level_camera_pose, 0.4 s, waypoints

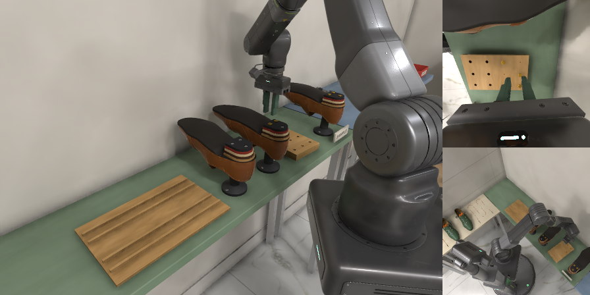R 165 412 956, 0 100 -1, -70 0 71, 22. Camera 519, 0 50 86, 100 0 0
R541603489500600499430500571022

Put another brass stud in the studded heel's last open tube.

R542616494500600500430500571022
